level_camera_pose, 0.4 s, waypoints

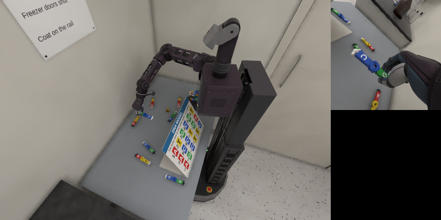R -204 805 671, -1 100 0, -43 0 -90, 14, tips 13 25 104, 20 52 105, 6 51 105, -8 35 48, -18 34 44. Base. Camera 1752, -3 76 65, 100 5 0
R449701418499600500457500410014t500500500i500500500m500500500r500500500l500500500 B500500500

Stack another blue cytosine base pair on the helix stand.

R453677416500600500449500414000t502520493i499492497m498488495l500501499
